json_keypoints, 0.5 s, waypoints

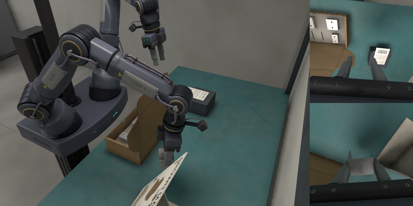R 542 -118 116, -14 -10 -99, 53 -85 1, 53. L 345 200 279, 21 0 -98, 0 100 0, 42. Base. Camera 794 -590 724, -42 69 -59, 87 50 -4
{"right": {"points": [559.4, -105.7, 234.5, 523.1, -86.4, 115.9, 561.8, -148.7, 116.6]}, "left": {"points": [319.9, 199.5, 396.1, 344.7, 231.0, 278.7, 344.7, 168.7, 278.6]}, "base": [0.0, 0.0, 0.000]}

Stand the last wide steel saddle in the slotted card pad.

{"right": {"points": [511.7, -168.2, 343.2, 487.0, -168.7, 221.5, 544.8, -194.5, 226.5]}, "left": {"points": [320.1, 198.9, 396.0, 344.9, 230.6, 278.7, 344.9, 168.3, 278.5]}, "base": [0.0, 0.1, 0.000]}
